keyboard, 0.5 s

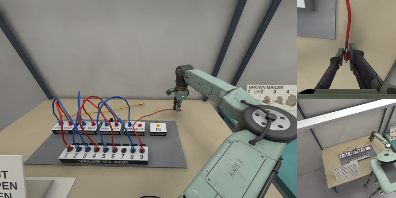R 187 434 519, 1 100 0, -8 0 100, 14. Base. Camera 515, 0 57 82, 100 0 0

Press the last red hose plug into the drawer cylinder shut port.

> a10 r58 s62 k5 q18 j21 x14
